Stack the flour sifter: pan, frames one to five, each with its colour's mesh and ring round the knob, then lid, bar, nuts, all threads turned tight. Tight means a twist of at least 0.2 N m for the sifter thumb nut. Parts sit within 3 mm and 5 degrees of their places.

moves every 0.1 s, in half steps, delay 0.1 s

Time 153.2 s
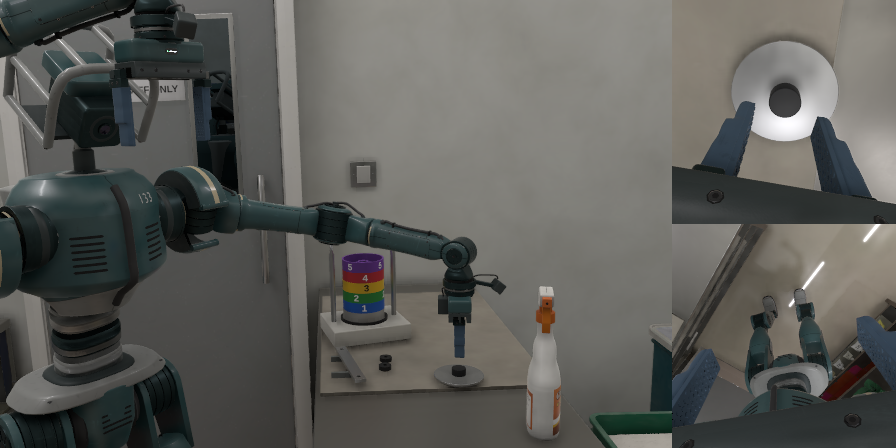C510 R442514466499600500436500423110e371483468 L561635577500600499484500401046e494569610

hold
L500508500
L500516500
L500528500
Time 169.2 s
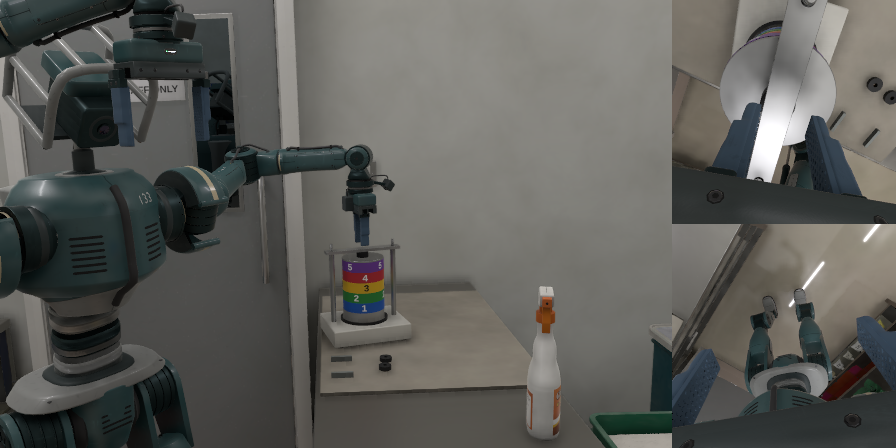C510 R442514466499600500436500423110e371483468 L512587644501600500532500405037e439537658

L507516428500466500500
L507532430500464500500
L508540434500464500500
L508548436500464502500
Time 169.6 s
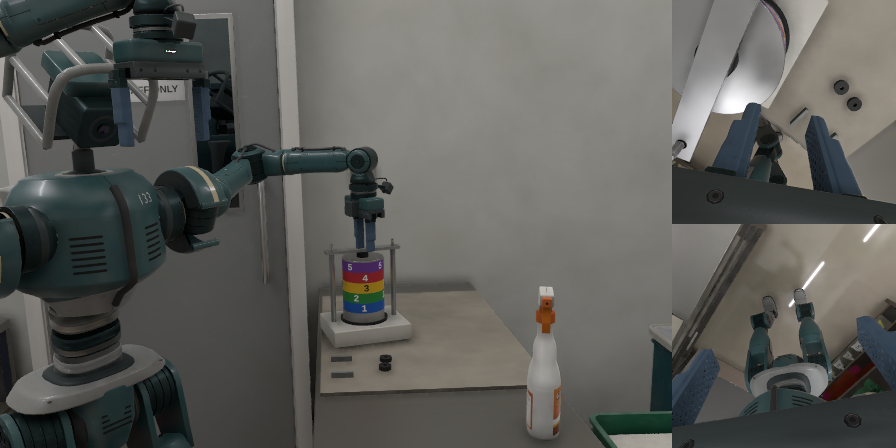C510 R442514466499600500436500423110e371483468 L514593627501600501559500419037e445538656

L509554439498464500500
L511562441498464500500
L510566443500464500500
L510570443500464500500
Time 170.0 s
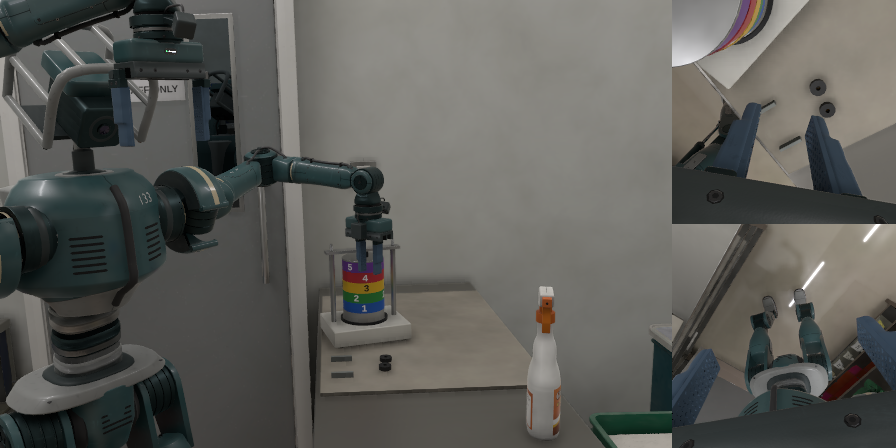C510 R442514466499600500436500423110e371483468 L516604616500600500576500435037e453540654

L512570443500464500500
L514568444500464500500
L514568444500464498500
L512568443498464498500
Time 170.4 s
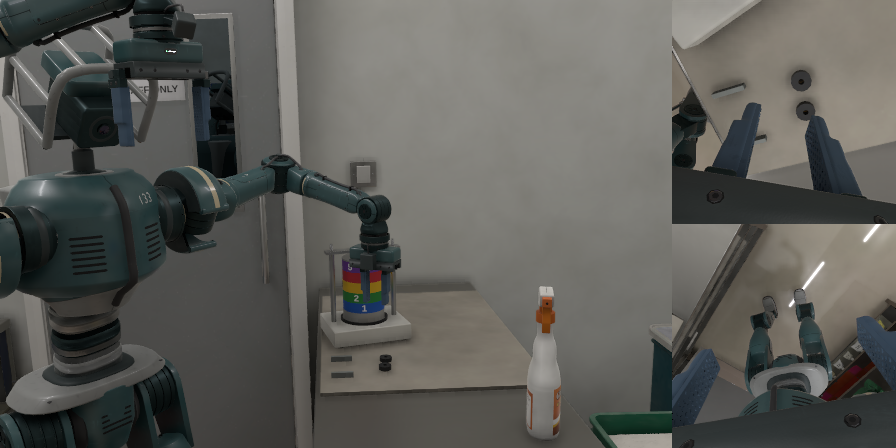C510 R442514466499600500436500423110e371483468 L519619603500600500590500457037e464546649

L512566445498466500500
L510566455500470500500
L508564463500476500506
L505546479
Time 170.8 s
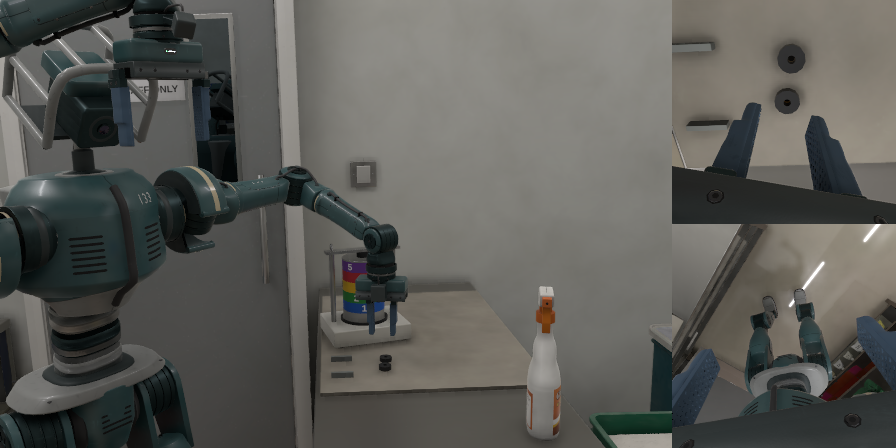C510 R442514466499600500436500423110e371483468 L521635591500600500598500482041e473553642

L502528492500496500500
L500512500500498498500
hold
hold
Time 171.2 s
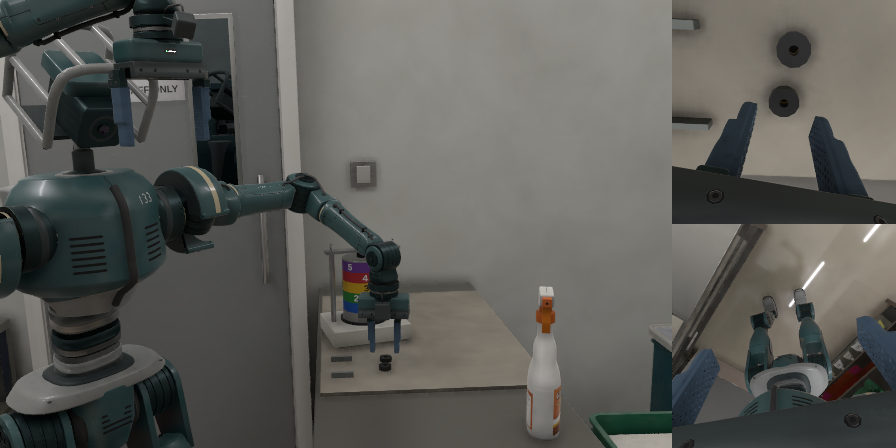C510 R442514466499600500436500423110e371483468 L521639590501600500599499484043e474554641

hold
L500516500
L502532500
L500542500
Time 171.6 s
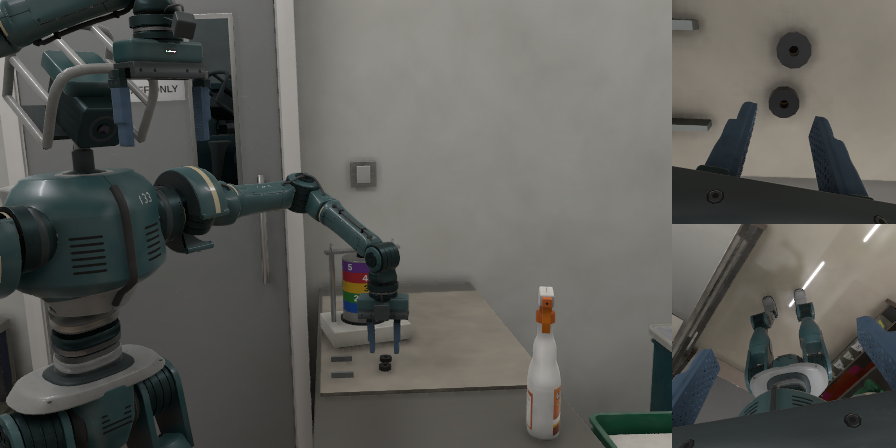C510 R442514466499600500436500423110e371483468 L521641591501600500599499484043e475555640

L500542500
L500530500
L500518500
L500508500
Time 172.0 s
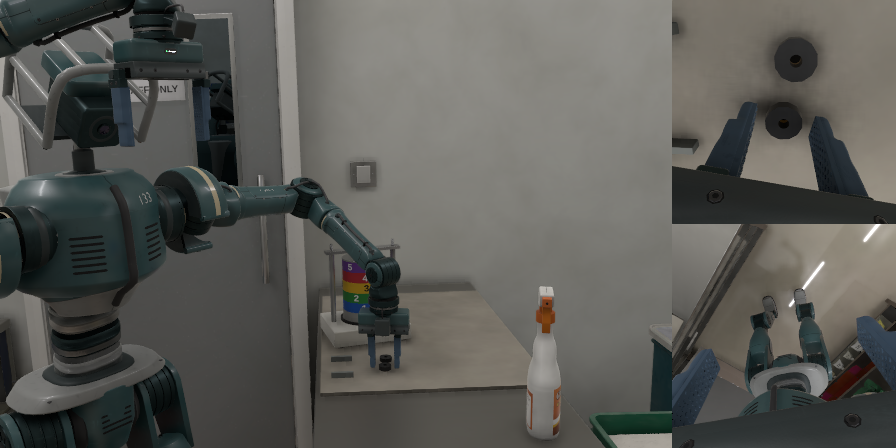C510 R442514466499600500436500423110e371483468 L522648590501600500599499484043e477558639

hold
hold
L500500500500500500479
hold
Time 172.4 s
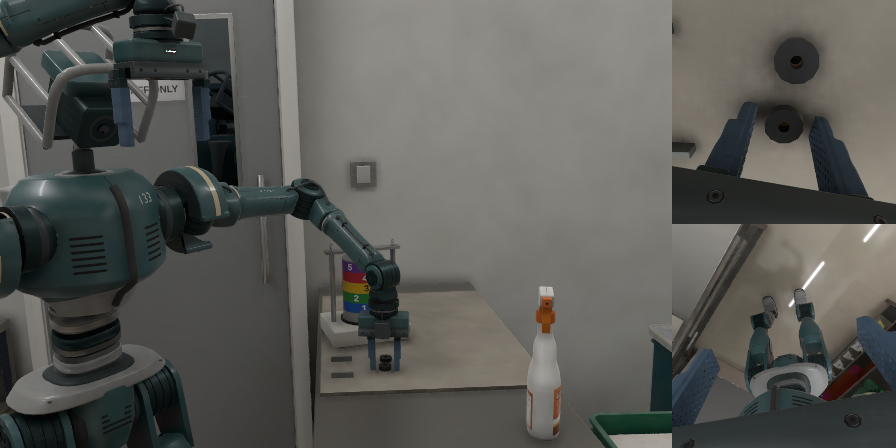C510 R442514466499600500436500423110e371483468 L522649590501600500599499484037e477558639

hold
hold
hold
hold
L500500500500500500493
L500500500500500500504
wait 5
L500480502
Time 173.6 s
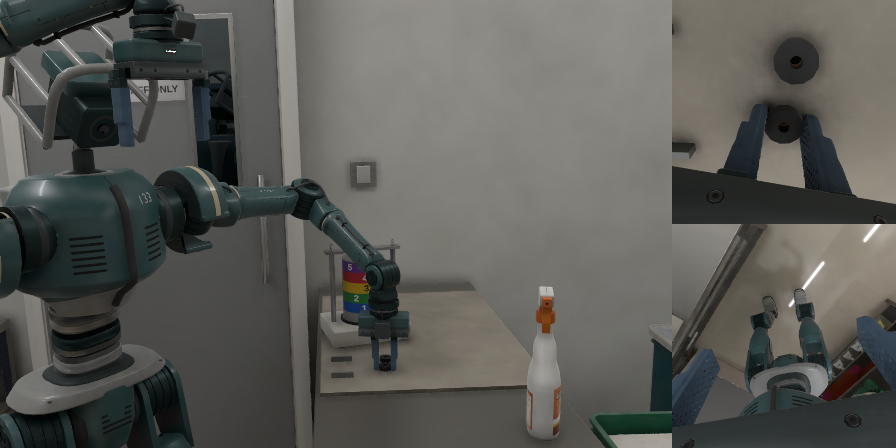C510 R442514466499600500436500423110e371483468 L522649590501600500599499484028e477558639

L501456506500496500500
L505432526500484500500
L509418545500474500500
L510416557500468502500
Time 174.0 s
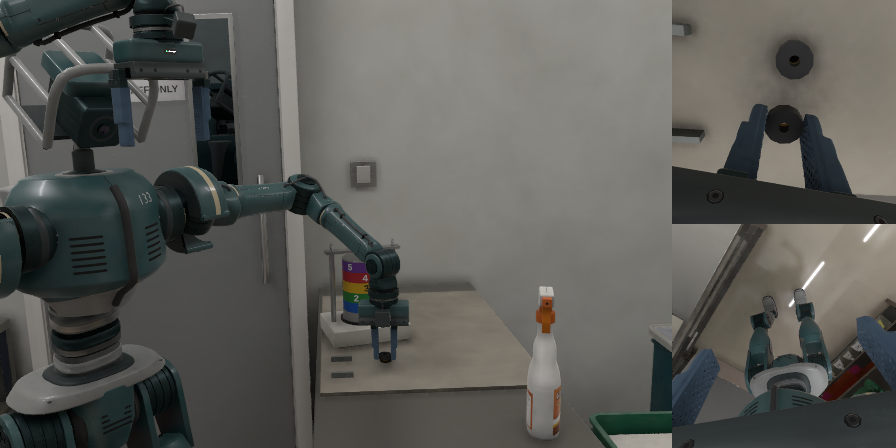C510 R442514466499600500436500423110e371483468 L522638594501600500600499491028e472552643

L511424562500464502500e461472530
L513428564500462500500
L512428566500462500500
L512426566500464500500
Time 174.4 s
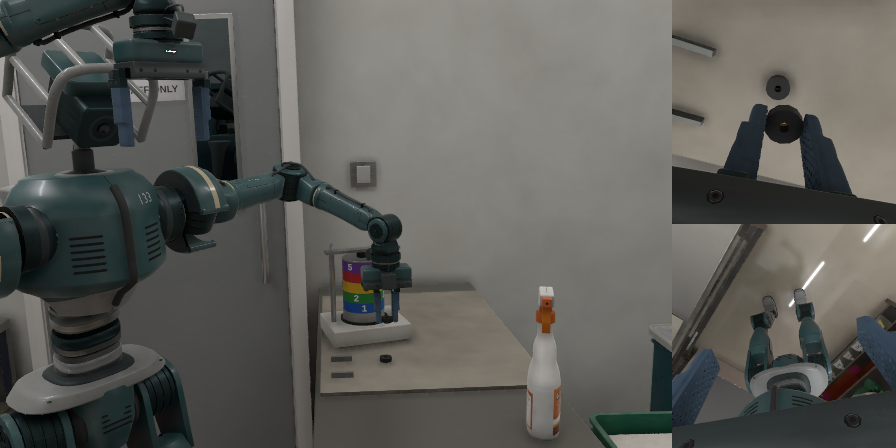C510 R442514466499600500436500423110e371483468 L525620609501600500598500522028e464546649

L510424566500464500500
L513420564502462500500
L513420562502462500500
L511420562500464500500
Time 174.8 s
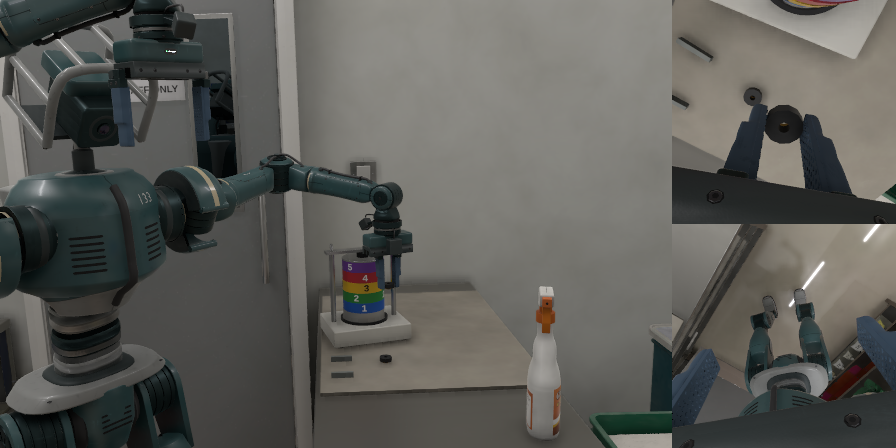C510 R442514466499600500436500423110e371483468 L527605622500600500590500544028e458542652

L511420564500464500500
L513428564500464500500
L512440566500464500500
L511454572502462500500
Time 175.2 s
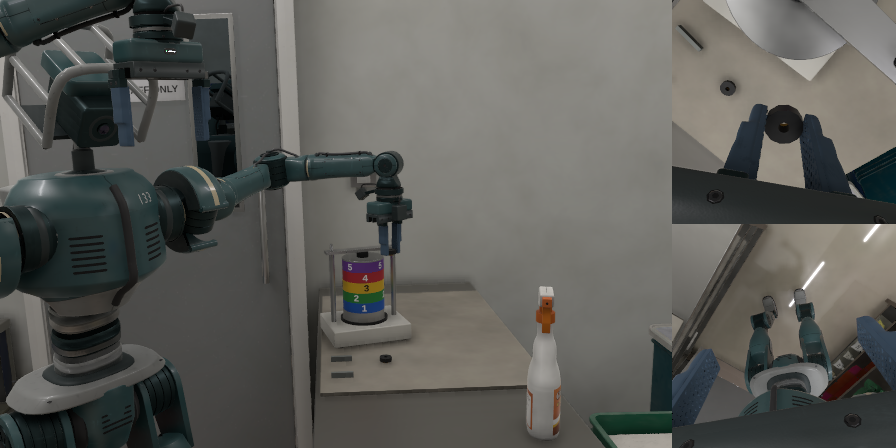C510 R442514466499600500436500423110e371483468 L530587637500600499572500569028e456541652

L509468574502462500500e504504499
L508484567500468500500
L508498557500474500500
L504508538502482500500
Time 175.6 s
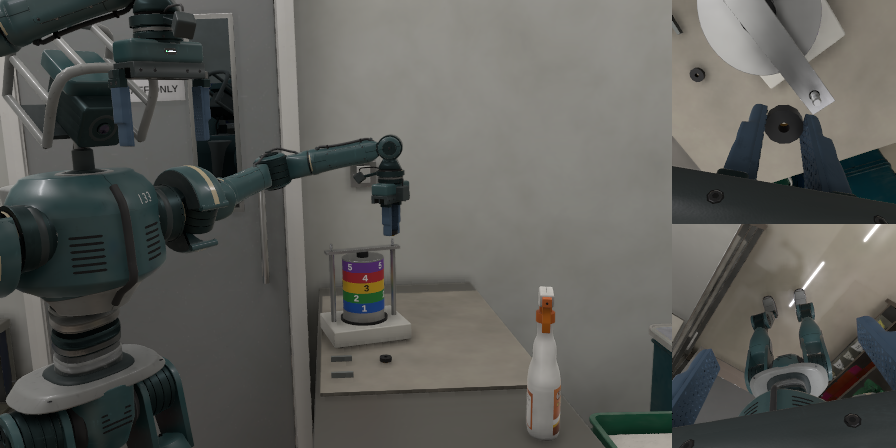C510 R442514466499600500436500423110e371483468 L531583652500600499553501585028e457541652

L502514519502490500500
L501510506
hold
hold
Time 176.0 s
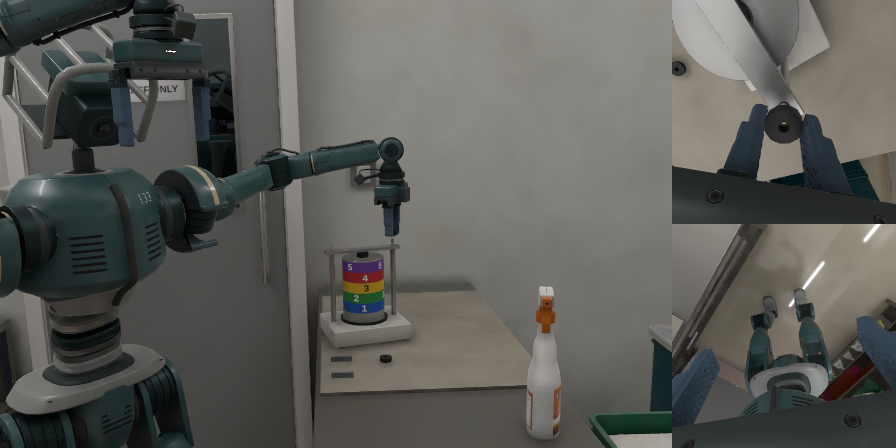C510 R442514466499600500436500423110e371483468 L532585654500600500549500587028e457541652

L500500500
hold
L500502500
L500504500
L500506500
L500506500
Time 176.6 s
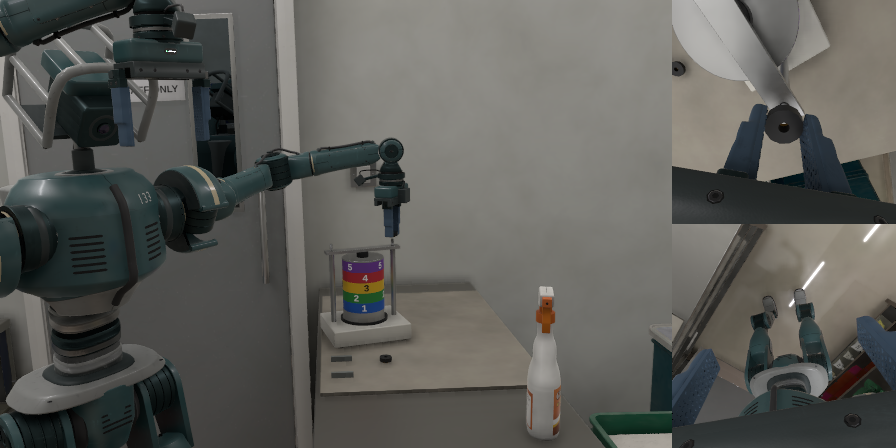C510 R442514466499600500436500423110e371483468 L532586654500600500549500587028e457541652

L500508500
L500510500
L500514500
L500518500
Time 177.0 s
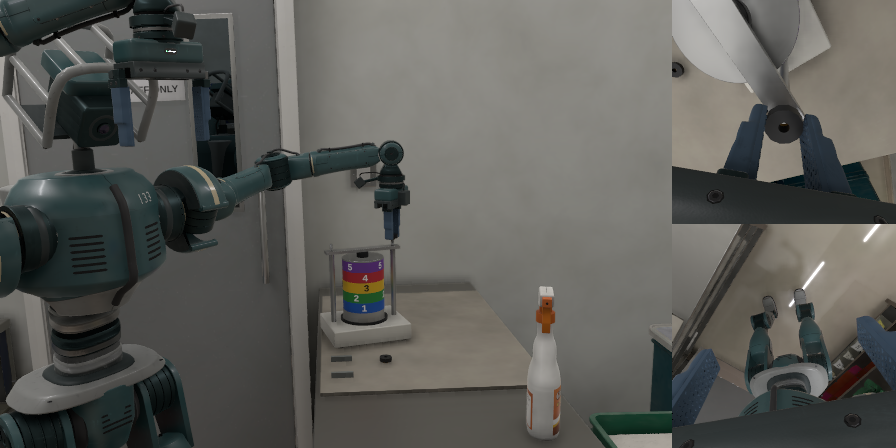C510 R442514466499600500436500423110e371483468 L532588654500600500549500587028e457541652

L500514500
L502506500
L500502500
hold
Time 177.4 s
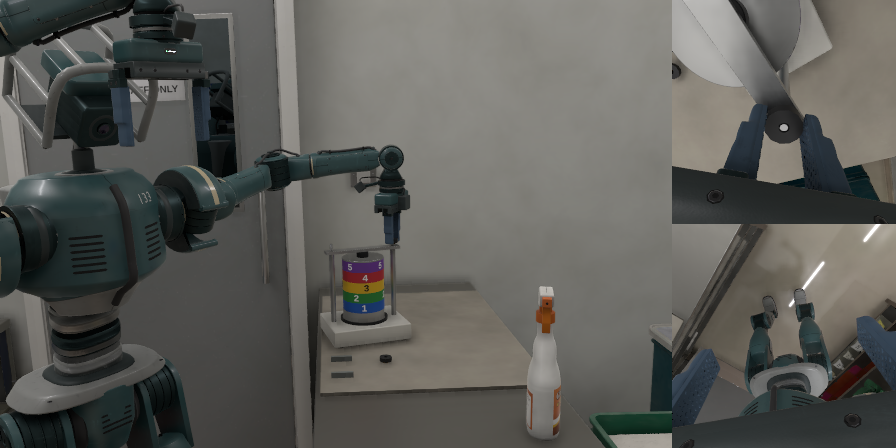C510 R442514466499600500436500423110e371483468 L532590654500600500549500587028e457542652

hold
L500502500500544500500
L500502500500590500500
L500502500500608500500
L500502500500608500500
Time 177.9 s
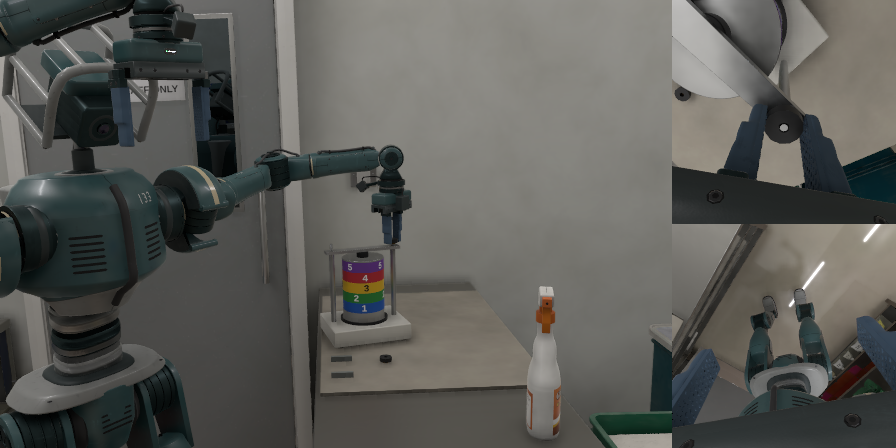C510 R442514466499600500436500423110e371483468 L532590654500600500586500552028e457542652

L500502500500610500500
L500502500500606500500
L500502500500608500500
L500502500500608500500
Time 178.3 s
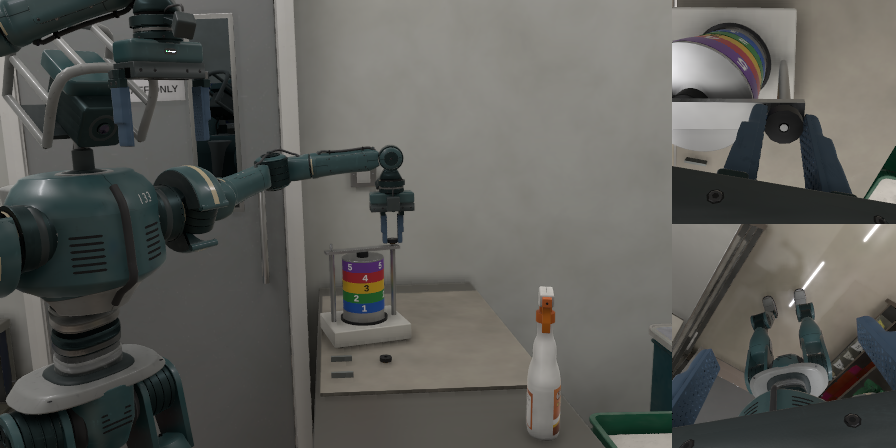C510 R442514466499600500436500423110e371483468 L532590654501600500596499474028e457542652

L500502500500608500500
L500502500500608502500e500512500
L500502500500608502500
L500502500500608500500
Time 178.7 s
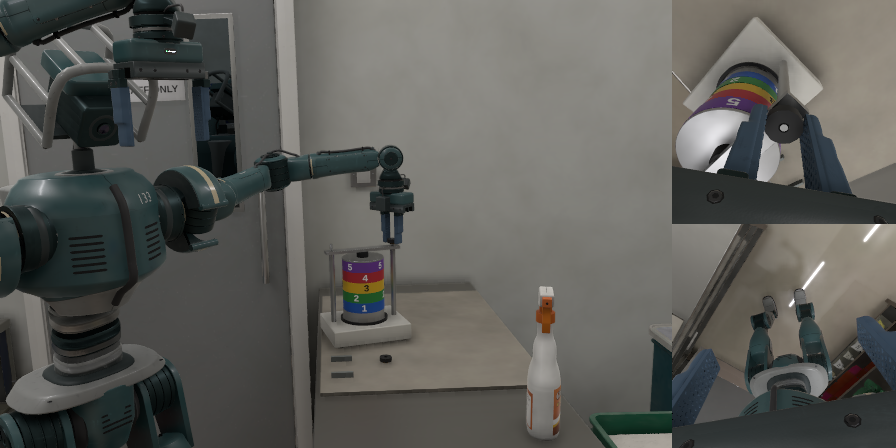C510 R442514466499600500436500423110e371483468 L532590654501600500548500412028e457543653

L500502500500608500500
L500502500500608502500
L500502500500610500500
L500502500500608500500
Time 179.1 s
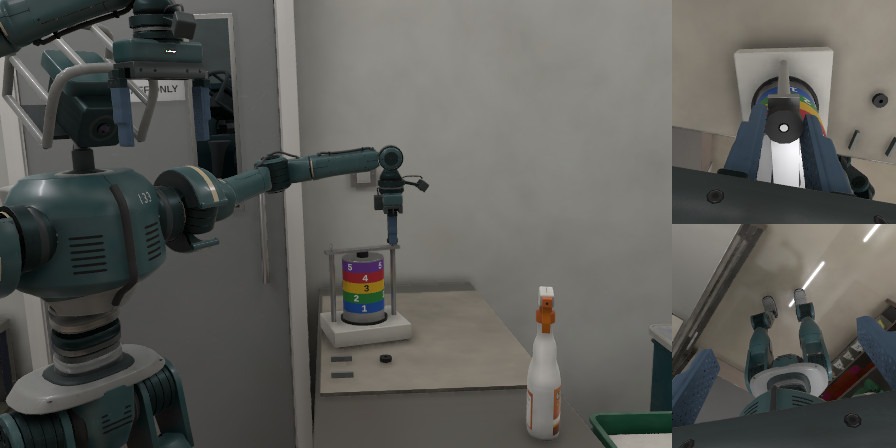C510 R442514466499600500436500423110e371483468 L532590654501600500470500405028e457543653

L500502500502608500500
L500502500500610500500
L500502500500608500500
L500502500502608500500
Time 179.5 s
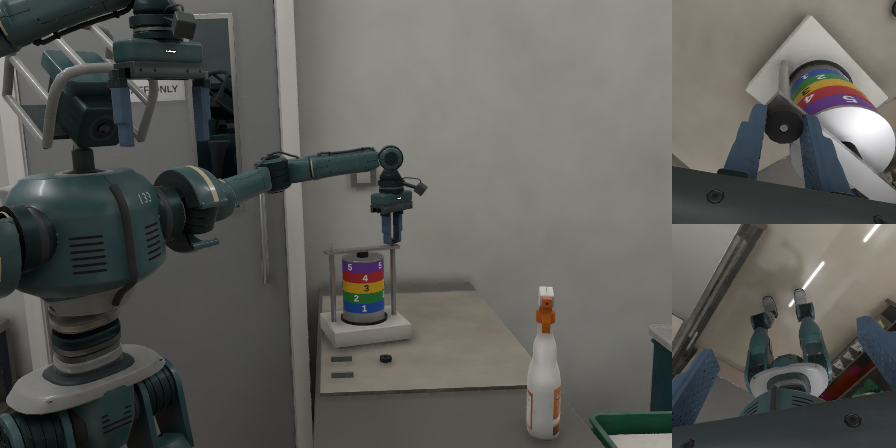C510 R442514466499600500436500423110e371483468 L532590654501600500410500456028e457543653

L500502500500608500500
L500502500500608500500
L500502500500610500500
L500502500500608500500
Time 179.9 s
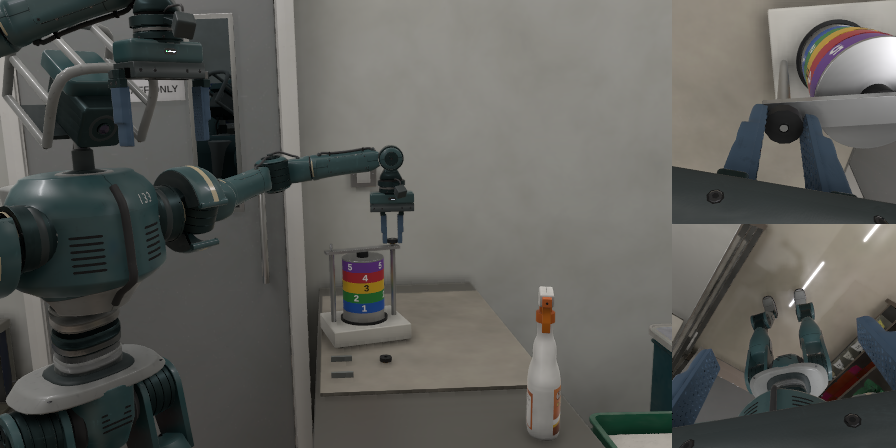C510 R442514466499600500436500423110e371483468 L532590654500600500403500524028e457543652

L500502500500608500500e502508500
L500502500500610500500
L500502500500608500500
L500502500500602500500
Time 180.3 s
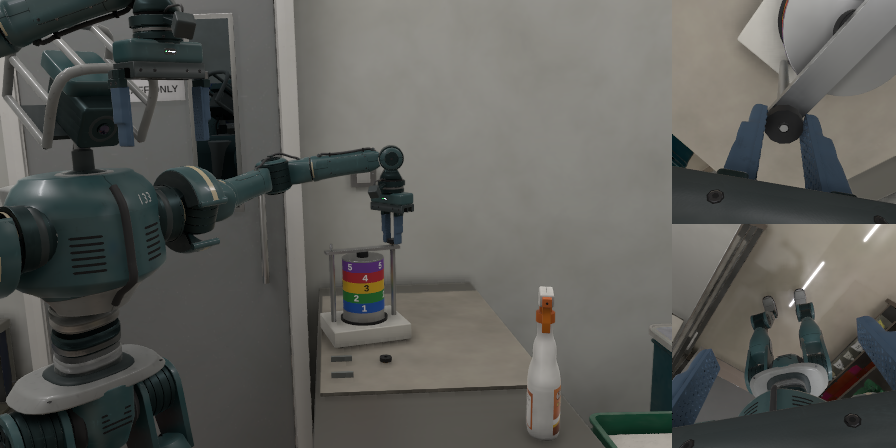C510 R442514466499600500436500423110e371483468 L532590654500600500450500587028e457544652

L500502500500564500500
L500502500500524500500
hold
hold
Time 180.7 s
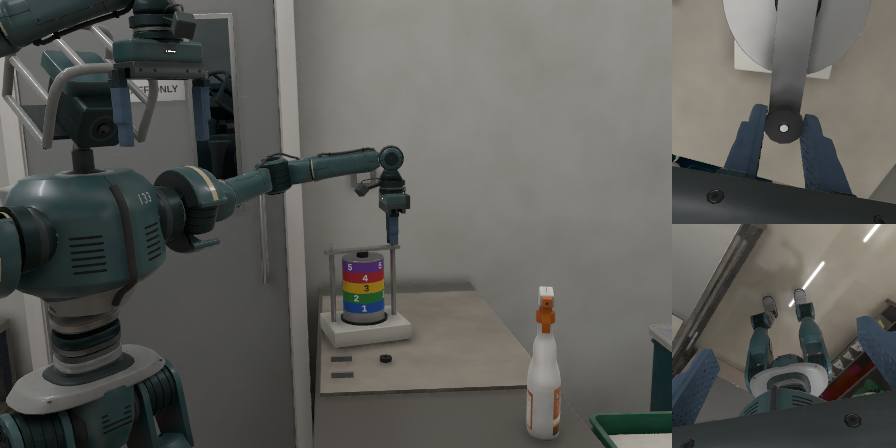C510 R442514466499600500436500423110e371483468 L532590654500600500487500599028e457544652

L500502500500498500510
L500502500500498500509
hold
hold
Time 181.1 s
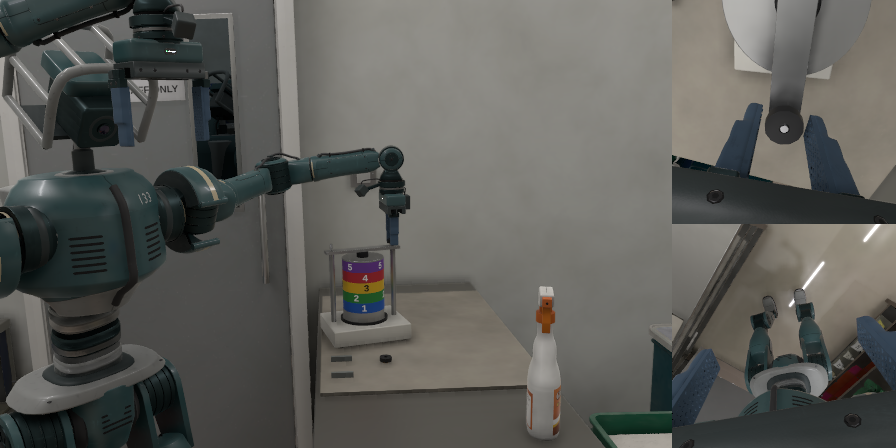C510 R442514466499600500436500423110e371483468 L532591654500600500487500599037e457544652

L500498500500492500500
L500498500500454500500
L500500500500412500500
L500500500500392498500
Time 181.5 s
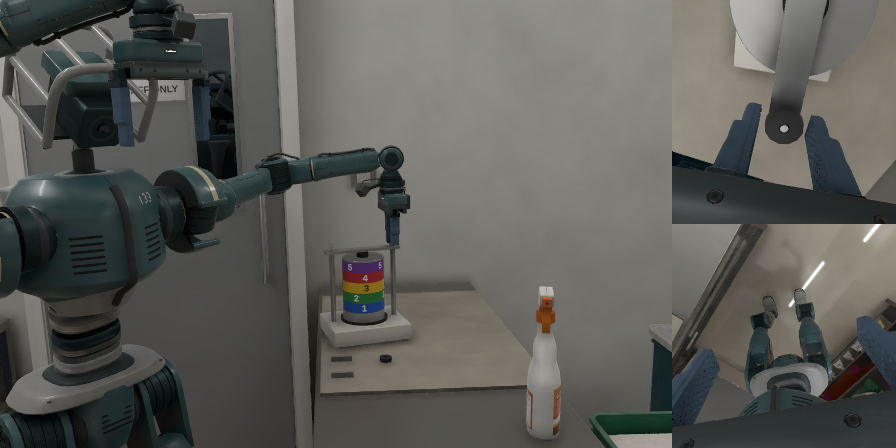C510 R442514466499600500436500423110e371483468 L532590654500600500455500589037e457544652

L500500500500388498500
L500500500500388500500
L502500500500388500500e504504499
L502500500500386500500
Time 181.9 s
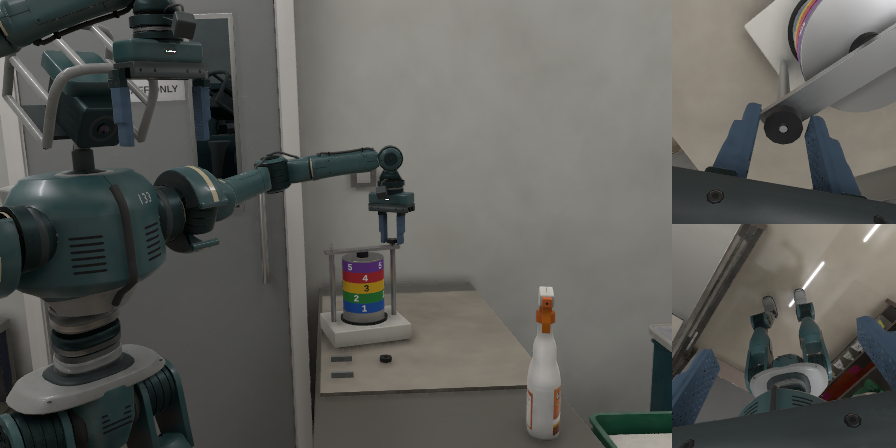C510 R442514466499600500436500423110e371483468 L532590654501600500404501526037e457544653

L500500500500388500500
L498500500500388500500
L500500500500388500500
L500500500500386500500
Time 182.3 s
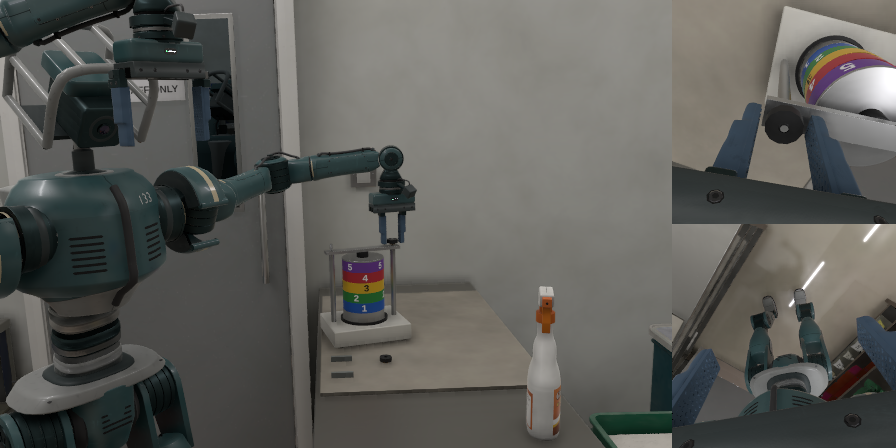C510 R442514466499600500436500423110e371483468 L532590654500600500410501456037e457543652

L500500500500386500500
L500500500500388500500
L500500500498388500500e502504500
L500500500500388500500
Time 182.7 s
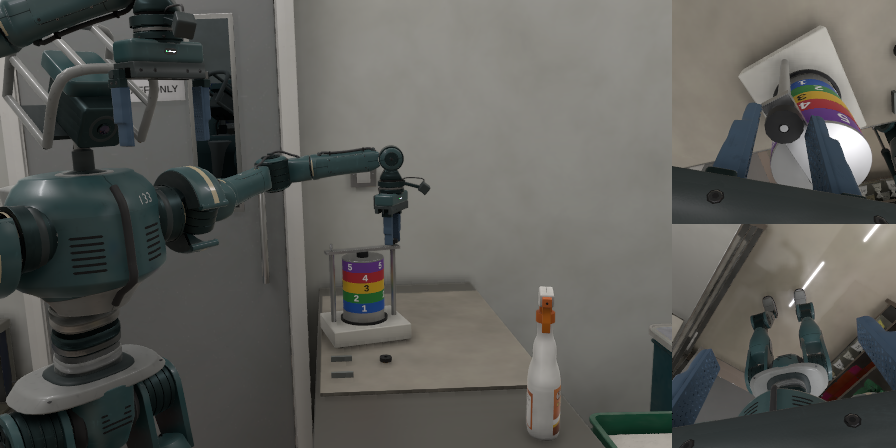C510 R442514466499600500436500423110e371483468 L532590654500600500473500404037e457543652

L500500500500386500500
L500500500500386500500
L500500500500388500500
L500500500500386500500
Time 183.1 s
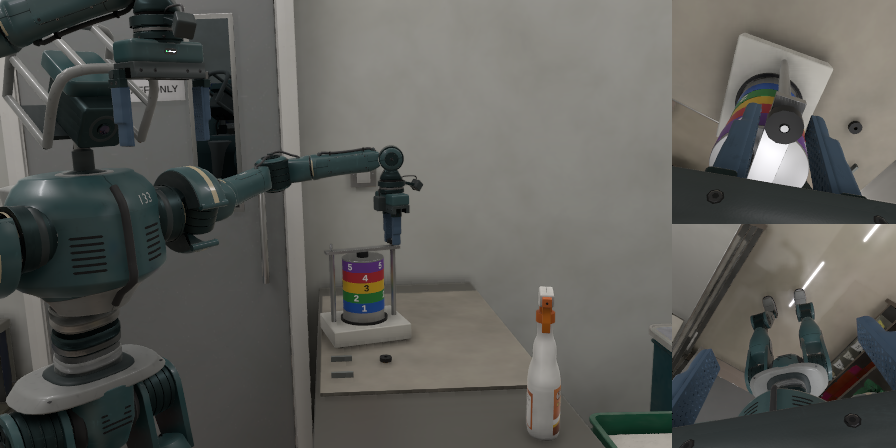C510 R442514466499600500436500423110e371483468 L532590654500600500554500416037e457543652

L500500500500388500500
L500500500500388500500
L500500500500388500500
L500500500500388500500e502504500
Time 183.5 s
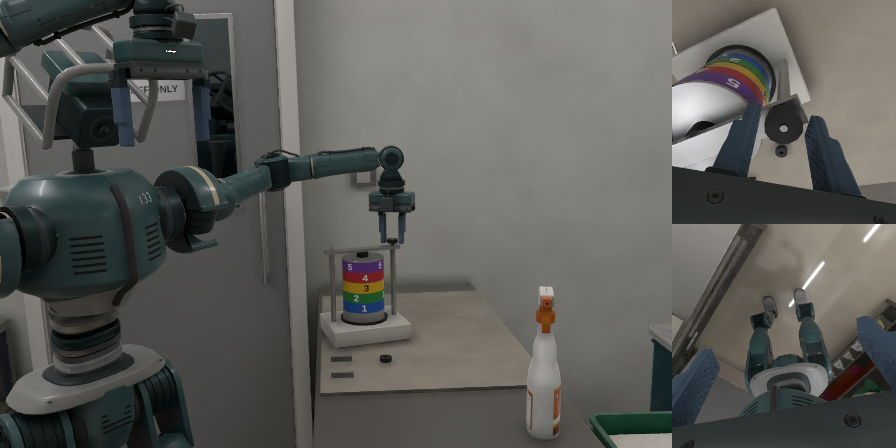C510 R442514466499600500436500423110e371483468 L532590654500600500599500483037e457542652

L500500500500386500500
L500500500500386500500
L500500500500386500500
L500500500500388500500
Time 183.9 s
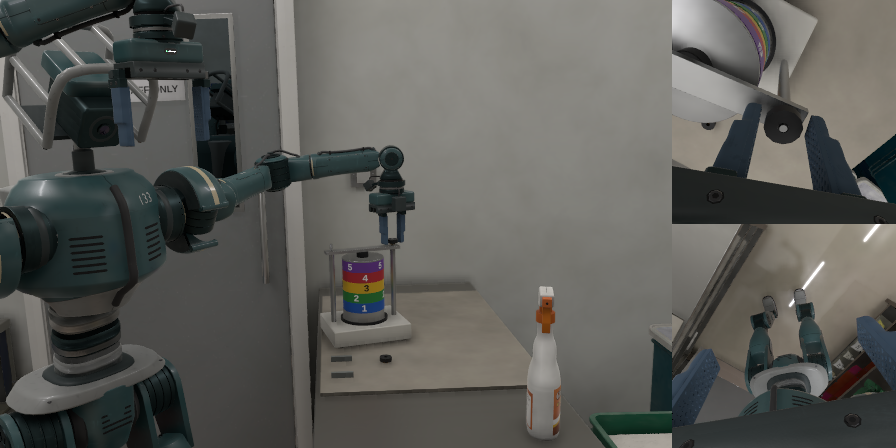C510 R442514466499600500436500423110e371483468 L532590654500600500578500562037e457542652

L500500500500394500500
L500500500500434500500
hold
hold
